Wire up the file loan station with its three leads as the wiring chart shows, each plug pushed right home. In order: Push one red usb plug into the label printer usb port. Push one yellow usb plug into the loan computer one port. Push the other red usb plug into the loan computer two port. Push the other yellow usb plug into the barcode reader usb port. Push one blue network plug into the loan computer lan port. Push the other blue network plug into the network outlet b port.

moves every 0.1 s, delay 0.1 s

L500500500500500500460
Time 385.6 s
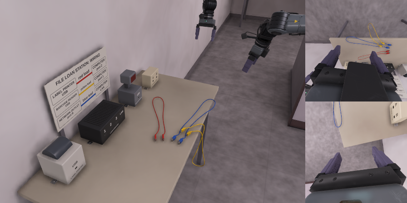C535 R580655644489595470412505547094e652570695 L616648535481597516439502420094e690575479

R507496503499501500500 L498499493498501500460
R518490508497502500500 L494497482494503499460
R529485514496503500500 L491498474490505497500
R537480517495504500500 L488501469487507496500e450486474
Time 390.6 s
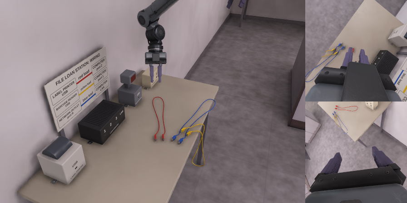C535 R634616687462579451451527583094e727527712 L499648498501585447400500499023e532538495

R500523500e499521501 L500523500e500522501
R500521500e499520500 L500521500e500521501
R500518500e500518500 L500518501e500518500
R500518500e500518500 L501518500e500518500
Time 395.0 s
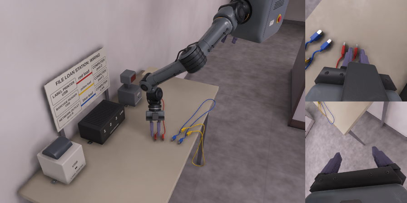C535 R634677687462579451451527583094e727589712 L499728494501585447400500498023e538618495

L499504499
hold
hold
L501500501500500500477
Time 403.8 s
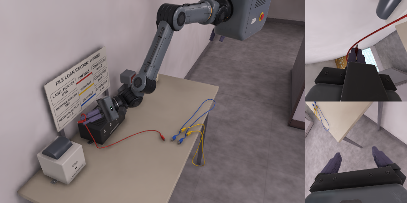C535 R614677697462579451451527583094e707589721 L427653438414516451536587465008e514575502

hold
hold
hold
hold
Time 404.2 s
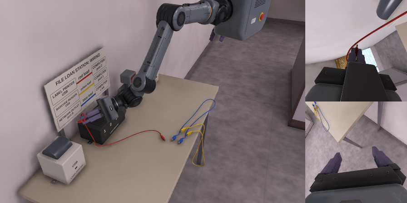C535 R613677697462579451451527583094e707589721 L426653438414516451536587465008e514575502

R500501500 L500501500
R500505500e500505500 L500505500e500505500
R500510500e500510500 L500510500e500510500
R500514500e500514500 L500514500e500514500
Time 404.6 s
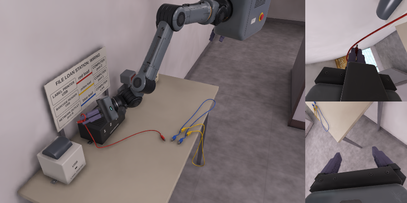C535 R613678697462579451451527583094e707590721 L426654438414516451536587465008e513576502

R500517500e500517500 L500517500e500517500
R500522500e500521500 L500522500e500522500
R500525500e499524501 L500525500e499525500
R500524499e499523500 L500524500e499524500
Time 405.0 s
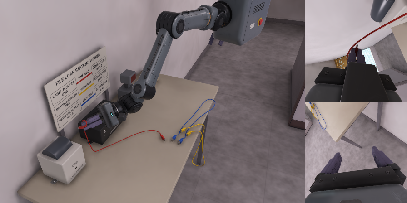C535 R613686697462579451451527583094e707598721 L426662438414516451536587465008e513584502

R500521500e500520500 L500520500e500520500
R500519500e500519500 L500519500e500519500
R500520500e500519500 L500520500e500520500
R500519500e500519500 L500519500e500519500
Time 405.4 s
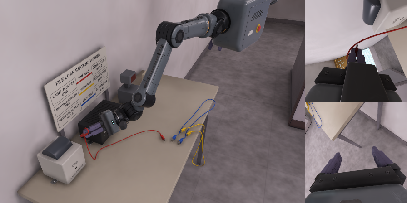C535 R613696697462579451451527583094e706607721 L426672438414516451536587465008e513594502

R500519500e500520500 L500519500e500519500
R500519500e500520500 L500519500e500519500
R500519500e500519500 L500519500e500519500
R500518500e500518500 L500518500e500518500
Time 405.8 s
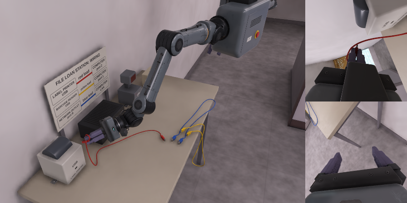C535 R613705697462579451451527583094e706616721 L426681438414516451536587465008e513603502

R500518500e500518500 L500518500e500518500
R500518500e500518500 L500518500e500518500
R500518500e500518500 L500518500e500518500
R500518500e500518500 L500518500e500518500
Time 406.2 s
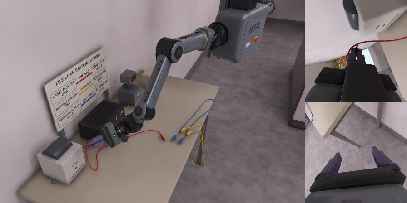C535 R613713697462579451451527583094e706625721 L426689438414516451536587465008e513611502

R500517500e500518500 L500518500e500518500
R500517500e500517500 L500517500e501517500
R500518500e500518500 L500518500e500518500
R500519500e500519500 L500518500e500518500
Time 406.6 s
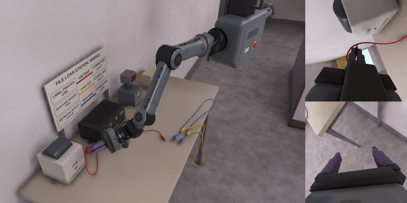C535 R613721697462579451451527583094e706632721 L426697438414516451536587465008e513619502

R500518500e500518500 L500518500e500518500
R500517500e500517500 L500517500e500517500
R500517500e500517500 L500518500e500518500
R500517500e500517500 L500517500e500517500
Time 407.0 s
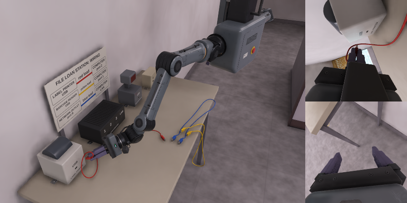C535 R613729697462579451451527583094e706641721 L426705438414516451536587465008e513627502

R500517500e500517500 L500517500e500517500
R500517500e500517500 L500516500e500517500
R500514500e501516499 L500514500e501515500
R500509500e502512499 L500510500e501510500
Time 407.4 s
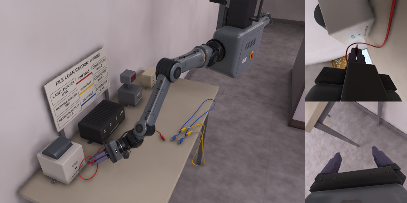C535 R613737697462579451451527583094e706648721 L426713438414516451536587465008e513635502

R500505500e501506499
R500502500 L500501500
hold
hold
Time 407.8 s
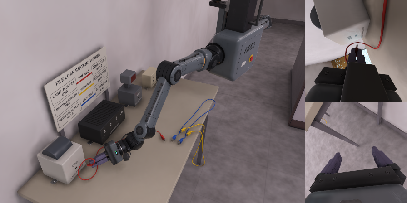C535 R613740697462578451451527583094e707652721 L426715438414516451536587465008e514637502

hold
L499499498503499503500
L497497497505498505500
L496496495507497507500
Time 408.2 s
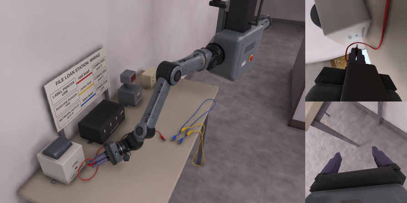C535 R613740697462579451451527583094e707651721 L426715437414515451534589468008e514638502

L495495494509497509500
L495494494510497510500
L495494494510497511500
L494494494510497511500
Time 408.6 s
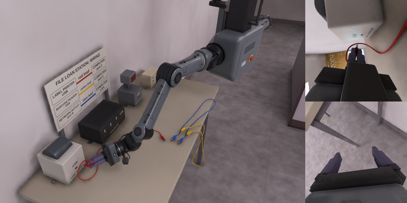C535 R613740697462579451451527583094e707651721 L424713435415510448522596482008e514639501

L495495494509497510500
L496495495507497508500
L497497497505498506500
L498498498503499503500
